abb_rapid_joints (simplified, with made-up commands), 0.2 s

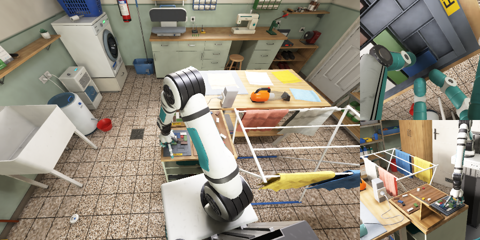R joints -19 41 117 0 22 -60, 489 146 40, 0 0 -100, 20 98 0, 27, tips 0 -23 146, 107 -35 135, 12 17 145, -12 17 146, -107 -35 135. Torso joints 804. Base. Camera 17 170 885, 61 -15 -78, -24 -97 0
MoveAbsJ [-18.7,41.2,116.5,0.0,22.3,-60.0], v10, fine, tool0;
g_MoveTo 26.8;
Set_thumb [0.0,-22.5,146.1];
Set_index [106.5,-34.6,134.8];
Set_middle [12.0,16.9,145.5];
Set_ring [-12.2,16.9,145.5];
Set_little [-106.6,-34.8,134.8];
Set_torso [804.5];
Set_base [0.0,0.0,0.0];

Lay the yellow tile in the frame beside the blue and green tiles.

MoveAbsJ [-16.6,38.7,117.4,0.0,24.0,-59.1], v150, fine, tool0;
g_MoveTo 35.1;
Set_thumb [0.0,-25.6,146.6];
Set_index [111.5,-36.1,130.5];
Set_middle [14.7,20.2,146.3];
Set_ring [-14.9,20.2,146.4];
Set_little [-110.9,-36.3,131.0];
Set_base [-0.2,0.1,0.0];
